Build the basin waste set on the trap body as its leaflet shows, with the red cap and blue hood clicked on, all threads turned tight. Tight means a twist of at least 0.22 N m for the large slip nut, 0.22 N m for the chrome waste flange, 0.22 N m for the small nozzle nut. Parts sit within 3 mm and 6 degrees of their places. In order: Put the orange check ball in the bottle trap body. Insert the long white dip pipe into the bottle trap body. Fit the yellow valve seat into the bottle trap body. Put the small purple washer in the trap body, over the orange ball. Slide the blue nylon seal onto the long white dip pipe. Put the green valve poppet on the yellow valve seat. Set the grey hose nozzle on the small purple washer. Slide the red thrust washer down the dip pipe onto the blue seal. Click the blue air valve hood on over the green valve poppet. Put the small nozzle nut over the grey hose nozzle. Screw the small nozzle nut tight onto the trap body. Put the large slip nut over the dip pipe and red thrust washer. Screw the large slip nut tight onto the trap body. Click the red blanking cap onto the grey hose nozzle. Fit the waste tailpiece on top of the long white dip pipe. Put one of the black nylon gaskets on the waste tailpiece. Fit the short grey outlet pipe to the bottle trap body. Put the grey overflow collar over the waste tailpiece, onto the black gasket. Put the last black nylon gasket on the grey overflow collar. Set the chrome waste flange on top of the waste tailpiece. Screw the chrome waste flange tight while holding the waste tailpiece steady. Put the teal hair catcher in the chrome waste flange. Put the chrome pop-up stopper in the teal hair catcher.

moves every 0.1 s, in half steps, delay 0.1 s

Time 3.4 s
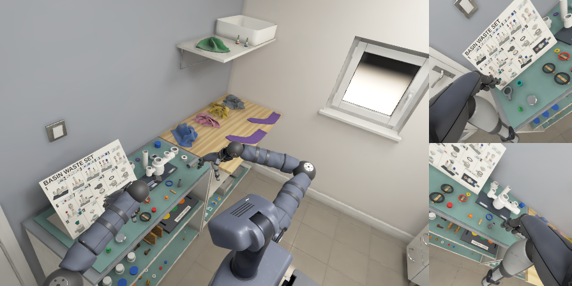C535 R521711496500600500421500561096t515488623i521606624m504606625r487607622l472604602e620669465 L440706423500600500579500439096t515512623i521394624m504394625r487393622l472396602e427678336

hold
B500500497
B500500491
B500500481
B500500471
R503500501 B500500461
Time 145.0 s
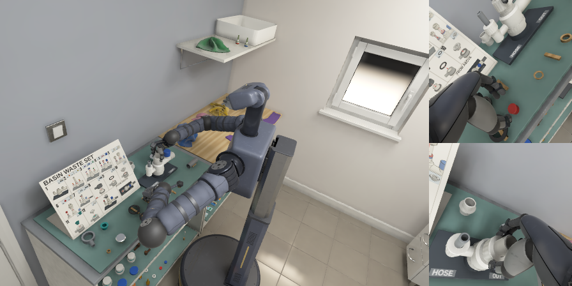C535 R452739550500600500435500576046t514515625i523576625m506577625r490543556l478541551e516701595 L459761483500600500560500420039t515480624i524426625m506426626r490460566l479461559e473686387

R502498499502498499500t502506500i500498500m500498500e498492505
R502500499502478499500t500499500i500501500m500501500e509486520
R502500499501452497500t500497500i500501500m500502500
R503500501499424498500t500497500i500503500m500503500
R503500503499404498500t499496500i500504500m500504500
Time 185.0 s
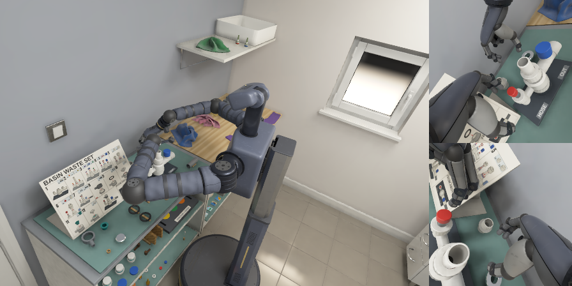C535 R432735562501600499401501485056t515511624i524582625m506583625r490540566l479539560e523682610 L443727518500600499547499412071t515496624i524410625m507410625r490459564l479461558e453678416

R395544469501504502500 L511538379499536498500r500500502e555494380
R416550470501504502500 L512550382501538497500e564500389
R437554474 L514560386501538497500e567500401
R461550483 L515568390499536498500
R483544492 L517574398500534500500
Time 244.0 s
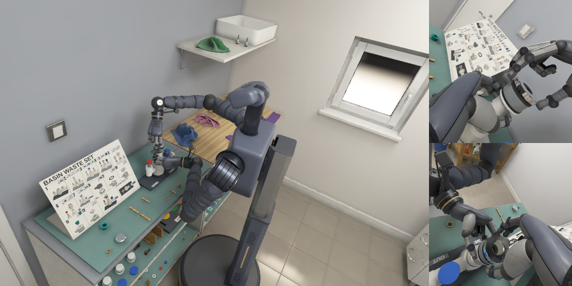C535 R452717550500600499527499404066t515506624i524587626m506588626r490540566l479539560e514672603 L454733549427509568568500573036t515478624i524427625m506427625r490457556l478458551e503743458

R500500500503400501500t500512500i500489500m500488500
R499498498503410501500t500506500i500493500m500492500
R499498498503446501500t500505500i500499500m500498499l500500499e465488452
R499498503504484500500t500511499i500498500m500498499r500500498l501500497
R500500504504520500500t501518497i499494499m500495498r500500497
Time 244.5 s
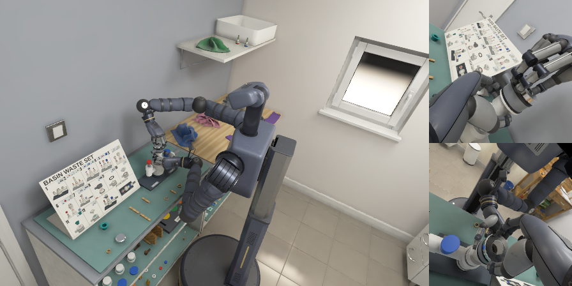C535 R452717550500600499578500437052t515514625i524581626m506580625r490540565l479539559e503669589 L453733549427509568568500574036t514479624i524427625m506427625r490457556l478458551e503743458

R502500504502550499500t500516498i499492499m500494498r500500497l501501497
R501500502500576500500t501517498i499489499m500490498r500500497l501501497e547504564
R501500502500594500500r500500497
R503498501500600500500r500500497l500500498
R503500501500602500500t503518497r500500497l500500498e572492571
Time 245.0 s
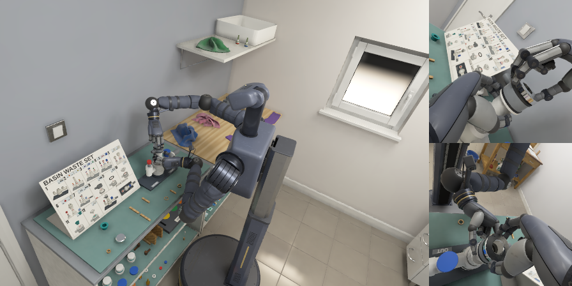C535 R452717550501600500518500402050t514515625i524580626m506579625r490540560l479540555e515671605 L454733549427509568568500573036t515479624i524427625m506427625r490457556l478458551e503744458

R502500499501602502500
R502500499501598502500r500501498l500501498e564470550
R502500499499590503500e552456536
R501500497499582503500
R501500497498576501500r499501499l500501499e521444508
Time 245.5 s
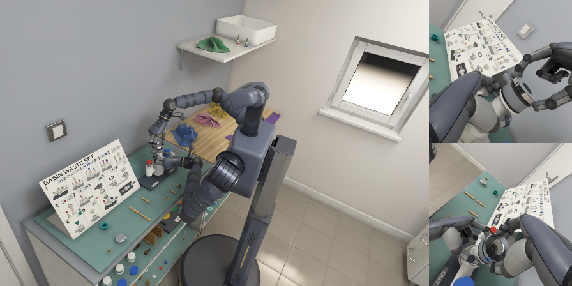C535 R452717550500600500436500423050t514515625i524580626m506579625r491541558l479541552e530662616 L454733549427509568568500573036t515478624i524427625m506427625r490457556l478458551e503743458

R501500497500572500500
R501500497500570500500
R501500497500572500500t503518497r500501499e490466487
R500500500500576500500
R499500498502580499500
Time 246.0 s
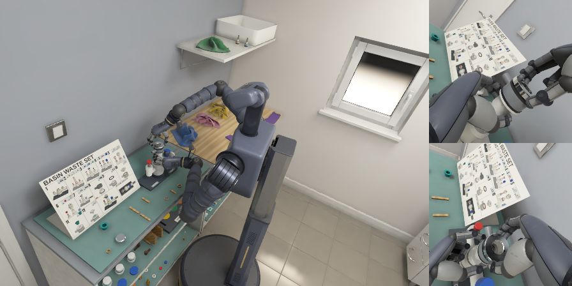C535 R453717550500600499402500481050t514515625i524580626m506579625r490542557l478541551e529651614 L454733549427509568568500573036t515478624i524427625m506427625r490457556l478458551e503744458

R499500498502588499500
R498500496502598499500e439486449
R498500496502602499500
R498500496502602499500e430494429
R499500498502602499500
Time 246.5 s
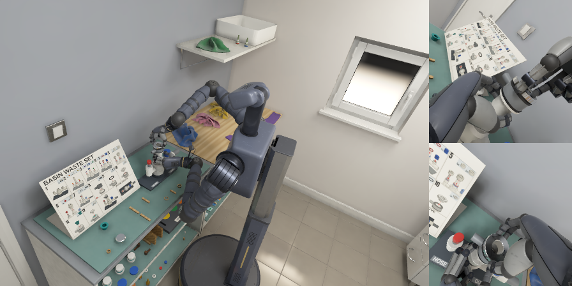C535 R452717550500600499424501565050t514515625i524580626m506579625r490542556l478541551e514649600 L454733549427509568568500574036t515478624i524427625m506427625r490457556l478458551e503744458

R501500497504592498500
R501500497504554498500
R501500497502518499500
hold
hold
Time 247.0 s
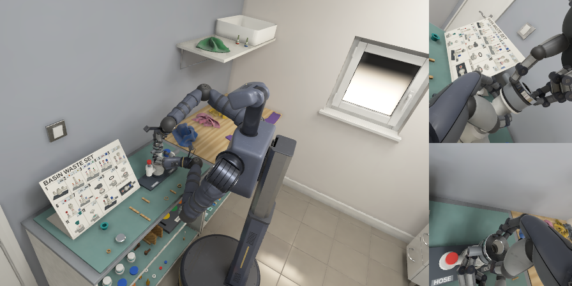C535 R452717550500600500458500591050t515515624i524580626m506579625r490542556l478541551e507651592 L454733549427509568568500573036t515478624i524427625m506427625r490457556l478458551e503744458

hold
R499500498499502498500t503513498i499493499m500494499r500501499
R499500498500500500500t501504500i500498500m500498500r500501500
R500500500500478500500t500499500i500501500m500501500r500499500e509492511
R503500501500452500500t500498500i500502500m500502500r500499500
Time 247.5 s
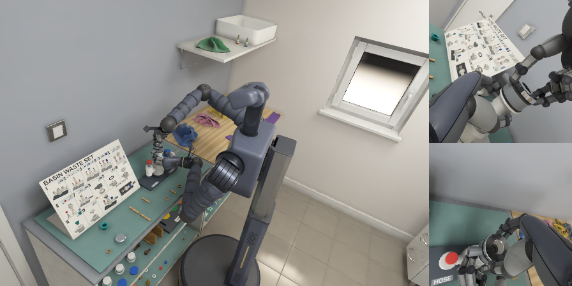C535 R452717549500600500453500588052t515514625i524581626m506580625r490542556l478541551e507650593 L453733549427509568568500573036t516478624i524427625m506427625r490457556l478458551e503743458

R503500501500428500500t500497500i500503500m500503500e543488551
R501500502500410500500t500495500i500504500m500504500r500500501
R501498502500402500500t500493500i500505500m500507500r500499504l500499504e564500568
R503500501498400501500t500495500m500504500l500499503
R501500502498402501500r500499506l501497504
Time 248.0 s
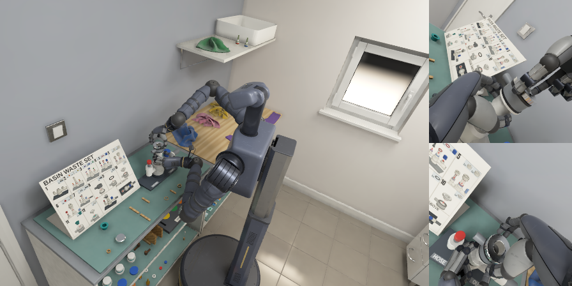C535 R452717550500600500403500526066t515507625i524587626m506587625r490541560l478541554e521650608 L454733549427509568568500573036t514478624i524427625m506427625r490457556l478458551e503743458

R501500502500406500500l501499504e555506543
R499498503498416501500r500500504l500499504e540492526
R498498501498424501500r500500502
R498498501498430501500r500500502l500500502
R498498501498434501500
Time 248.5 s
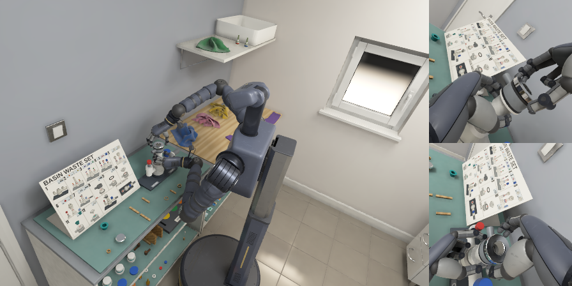C535 R453717550500600501413500450067t515506625i524587626m506587625r490540565l478539559e531651615 L454733549427509568568500573036t515478624i524427625m506427625r490457556l478458551e503743458

R498498501500434500500e497556508
R498500501500430500500e486586502
R501502502499420498500e473590490
R501502502500410500500
R500502500500404500500
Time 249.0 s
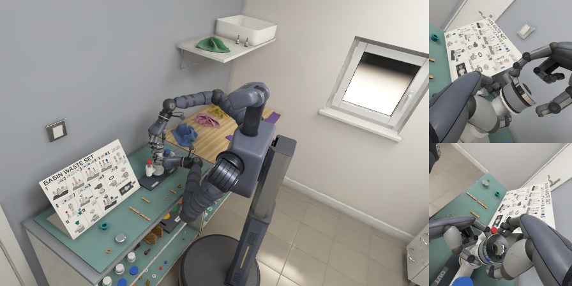C535 R453717550500600500467500406067t515506625i524587626m506587625r490540566l479539559e525669614 L454733549427509568568500573036t515478624i524427625m506427625r490457556l478458551e503744458

R497498499500400500500
R497500497500400500500
R499500498503400501500t500503500i500497500m500497500e429492427
R499500498503400501500t500511500i500489500m500488500
R499498498503404501500t500511500i500489500
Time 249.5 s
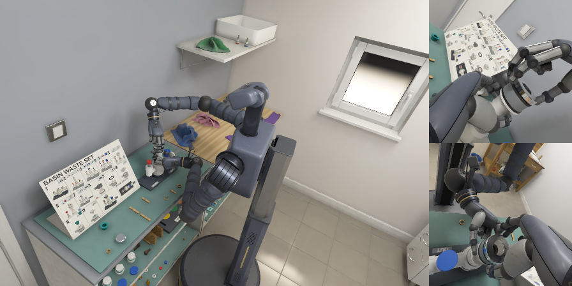C535 R452717550500600499556499417059t515509625i524583626m506583625r490540566l479539559e508671596 L454733549427509568568500574036t515478624i524427625m506427625r490457556l478458551e503744458

R500500500502434499500t500501500i499500500m500499500
R499500503504472498500t500506499i499500499m500500499r500500499l500500499
R500500504504510500500t501513498i499496499m500496498r500500497l501500497
R501500502503540501500t501516498i500492499m500492498e519498531
R501500502501570502500r500500497l501501497
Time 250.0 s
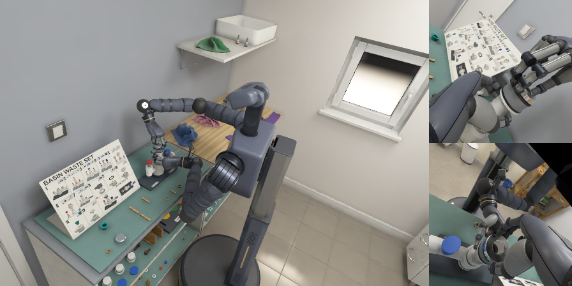C535 R452717550500600500569500427051t515514624i524581625m506580625r490540563l479539557e505671592 L454733549427509568568500573036t515478624i524427625m506427625r490457556l478458551e503743458

R501500502500590500500t501516498i499489499m500489498r500500497l501501497e558502575
R503500501500600500500t501517498
R503500501500602500500r500500497l500500498
R501500502500602500500i499491499l500500498
R500500500501600502500r500501497l500500498e564478552
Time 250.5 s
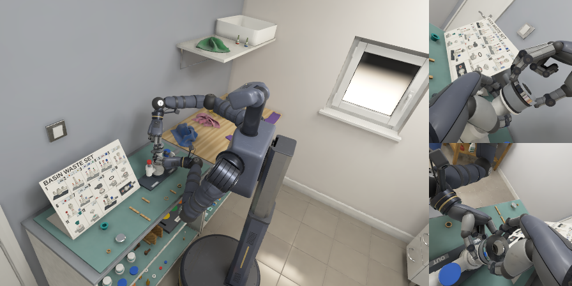C535 R452717550501600500485500401051t515514624i524579625m506579625r490540559l479540553e522672610 L454733549427509568568500573036t515478624i524427625m506427625r490457556l478458551e503743458

R502500499501592502500e554462541
R502500499499584503500e541452527
R502500499499580503500r499501499l500501499
R502500499500576500500
R500500500500572500500e503454497
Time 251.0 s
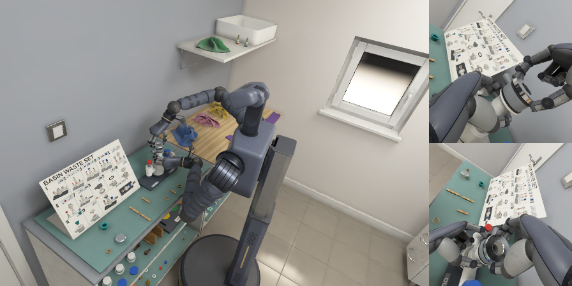C535 R453717550500600500419500441051t514514624i524579625m506579625r490541557l479541552e531661617 L454733549427509568568500573036t514478624i524427625m506427625r490457556l478458551e503744458

R499500498500574500500r500501499l500501499
R501500497500578500500
R501500497500582500500
R499500498500590500500e449490462
R499500498502598499500
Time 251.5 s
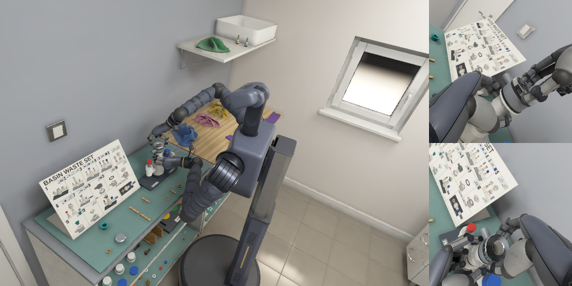C535 R453718550500600499401500512051t514514624i524579625m506579625r490542556l478542551e525655612 L454733549427509568568500573036t514478624i524427625m506427625r490457556l478458551e503744458

R498500496502600499500e430490438
R500500496500602500500
R501500497501602497500e434500429
R501500497501594497500e443494429
R501500497502560499500
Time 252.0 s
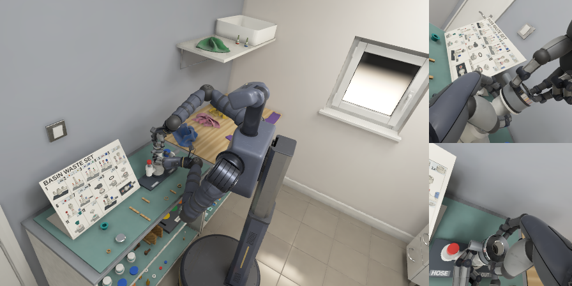C535 R452718550499600500450500586051t514514624i524579625m506579625r490542556l478542551e508653595 L454733549427509568568500573036t515478624i524427625m506427625r490457556l478458551e503744458

R501500497t503518497r500501500
hold
R502500499499500498500
hold
Rt502516498i499492499m500492499
